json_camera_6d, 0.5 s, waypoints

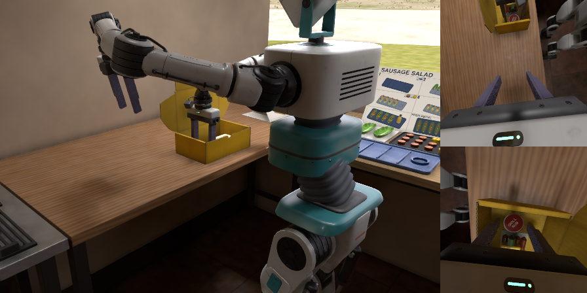R -64 10 1446, 0 94 35, -73 -24 64, 76. L -288 -128 1193, 16 85 51, 73 24 -64, 71. Base. Camera 550, 0 -93 -36
{"right": {"position": [-0.064, 0.010, 1.446], "rotation": [-0.683, 0.256, -0.684, -0.730, -0.244, 0.638], "gripper": 0.076}, "left": {"position": [-0.288, -0.128, 1.193], "rotation": [0.664, -0.475, 0.577, 0.729, 0.243, -0.640], "gripper": 0.071}, "base": [0.000, 0.000, 0.000]}

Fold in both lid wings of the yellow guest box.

{"right": {"position": [-0.045, -0.085, 1.409], "rotation": [-0.683, 0.255, -0.684, -0.730, -0.247, 0.637], "gripper": 0.070}, "left": {"position": [-0.288, -0.128, 1.193], "rotation": [0.664, -0.475, 0.577, 0.729, 0.243, -0.639], "gripper": 0.071}, "base": [0.000, 0.000, 0.000]}
